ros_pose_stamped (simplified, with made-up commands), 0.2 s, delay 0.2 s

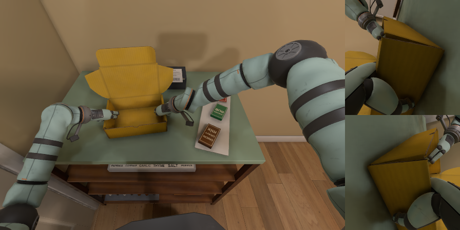R 571 -32 18, 53 -5 -85, 4 100 -3, 4, tips 10 31 104, 17 47 104, 4 49 104. L 568 194 22, 53 -8 -85, -10 98 -15, 11, tips 12 -27 104, 14 -50 103, 4 -51 104. Base. Camera 123 -9 536, 64 -9 -76, -12 -99 1
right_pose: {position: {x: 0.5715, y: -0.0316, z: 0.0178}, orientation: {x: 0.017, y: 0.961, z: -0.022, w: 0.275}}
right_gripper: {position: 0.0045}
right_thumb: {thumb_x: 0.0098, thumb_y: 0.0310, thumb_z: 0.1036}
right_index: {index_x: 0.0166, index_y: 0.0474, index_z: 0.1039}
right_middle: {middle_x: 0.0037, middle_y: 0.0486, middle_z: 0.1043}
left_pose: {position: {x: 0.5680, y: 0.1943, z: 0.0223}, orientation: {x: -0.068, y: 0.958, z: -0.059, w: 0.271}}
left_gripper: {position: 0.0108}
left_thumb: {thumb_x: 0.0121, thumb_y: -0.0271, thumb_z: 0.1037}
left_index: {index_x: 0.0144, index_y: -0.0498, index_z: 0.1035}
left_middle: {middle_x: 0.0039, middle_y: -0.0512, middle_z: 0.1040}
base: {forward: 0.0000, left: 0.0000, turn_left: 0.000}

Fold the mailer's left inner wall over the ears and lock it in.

right_pose: {position: {x: 0.5723, y: -0.0329, z: 0.0150}, orientation: {x: 0.017, y: 0.961, z: -0.020, w: 0.275}}
right_gripper: {position: 0.0000}
right_thumb: {thumb_x: 0.0145, thumb_y: 0.0474, thumb_z: 0.0974}
right_index: {index_x: 0.0167, index_y: 0.0387, index_z: 0.1006}
right_middle: {middle_x: 0.0033, middle_y: 0.0438, middle_z: 0.1022}
left_pose: {position: {x: 0.5680, y: 0.1934, z: 0.0095}, orientation: {x: -0.052, y: 0.959, z: -0.024, w: 0.278}}
left_gripper: {position: 0.0000}
left_thumb: {thumb_x: 0.0141, thumb_y: -0.0430, thumb_z: 0.0975}
left_index: {index_x: 0.0176, index_y: -0.0441, index_z: 0.1018}
left_middle: {middle_x: 0.0038, middle_y: -0.0479, middle_z: 0.1031}
base: {forward: 0.0000, left: -0.0001, turn_left: 0.000}
